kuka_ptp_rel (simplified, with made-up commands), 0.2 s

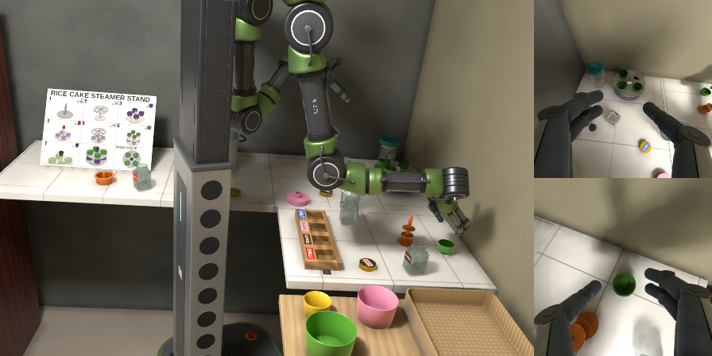R joints 28 8 88 50 -96 47, 577 -339 1002, 54 6 -84, 14 -99 2, 59, tips 0 -39 145, 12 38 147, -12 38 146. L joints 24 -4 138 66 -108 69, 486 219 1247, 74 -22 -64, -28 -96 0, 55, tips 0 37 145, 12 -35 147, -12 -35 147. Torso joints 817. Base. Camera -481 -1343 1708, 36 84 -41, 93 -37 8

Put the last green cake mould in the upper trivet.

R: PTP_REL {A1 -0.12, A2 0.36, A3 -3.34, A4 -0.35, A5 1.87, A6 -2.04}
R: GRIP(59.7)
L: GRIP(54.9)
